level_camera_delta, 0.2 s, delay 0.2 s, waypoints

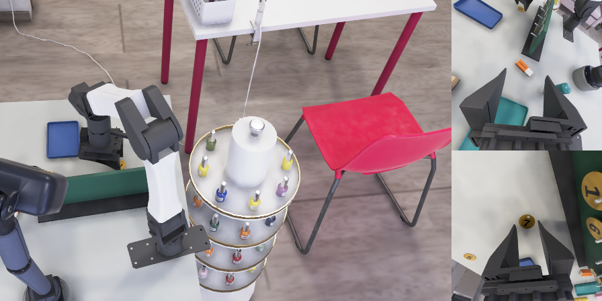R -128 1228 857, 1 100 -1, -3 -1 -100, 42. L -431 1145 688, 79 56 24, 40 -18 -90, 75. Camera 2046, 10 80 60, 99 -13 0

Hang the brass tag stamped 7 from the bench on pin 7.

R498506500500500501500 L500500500
